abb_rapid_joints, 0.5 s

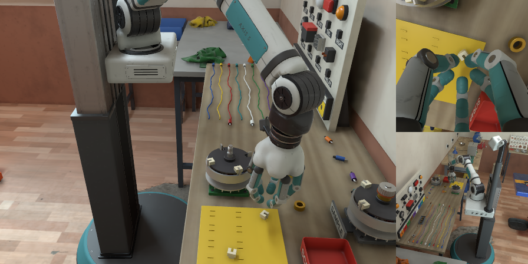R joints 57 52 74 -2 61 -12, 392 -530 75, -8 9 -99, 70 -70 -12, 23, tips 0 -20 147, 19 -6 147, 12 16 146, -11 16 147, -19 -6 146. Torso joints 729. Base. Camera 235 -1089 565, 1 86 -51, 100 -1 0
MoveAbsJ [57.4,52.3,73.6,-1.5,60.9,-11.5], vmax, fine, tool0;
g_MoveTo 23.3;
Set_thumb [0.0,-19.9,146.8];
Set_index [18.8,-6.0,146.5];
Set_middle [11.6,15.8,146.5];
Set_ring [-11.2,16.0,146.8];
Set_little [-18.8,-6.0,146.3];
Set_torso [728.7];
Set_base [0.0,0.0,0.0];

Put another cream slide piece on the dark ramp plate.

MoveAbsJ [57.4,56.6,72.8,-1.6,57.3,-11.4], vmax, fine, tool0;
Set_thumb [0.0,-20.0,146.8];
Set_index [19.0,-5.9,146.5];
Set_middle [11.6,15.9,146.4];
Set_ring [-10.6,15.2,146.1];
Set_little [-18.1,-6.3,146.4];
